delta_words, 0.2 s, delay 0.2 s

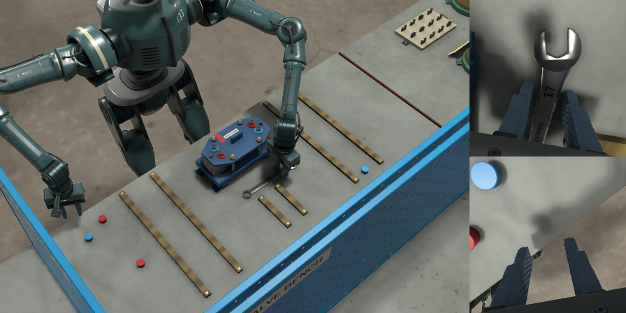R -509 1511 935, 0 100 0, -97 0 -23, 35. L 148 1535 1113, -2 100 -1, 62 0 -78, 31. Base. Camera 2364, 0 80 61, 100 0 0

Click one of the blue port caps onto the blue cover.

L up 9 tipaway 0 open 5 B500500500
